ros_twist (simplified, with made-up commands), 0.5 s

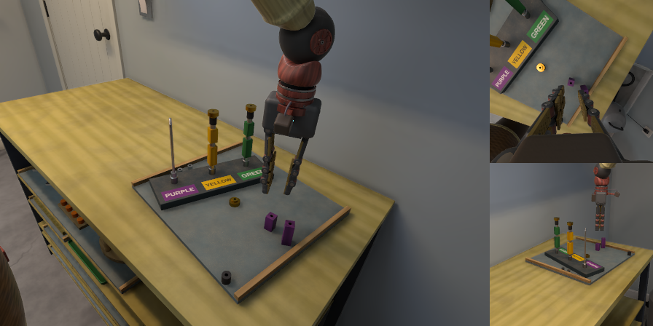R 564 -384 146, 0 1 -100, 26 -97 -1, 29. Base. Camera 107 -547 496, 74 40 -54, 51 -85 8

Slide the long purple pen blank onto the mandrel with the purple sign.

twist: {linear: {x: -0.019, y: -0.075, z: -0.073}, angular: {x: 0.00, y: 0.00, z: 0.17}}
gripper: {position: 0.029}
cmd_vel: {linear: {x: 0.000, y: 0.000}, angular: {z: 0.000}}
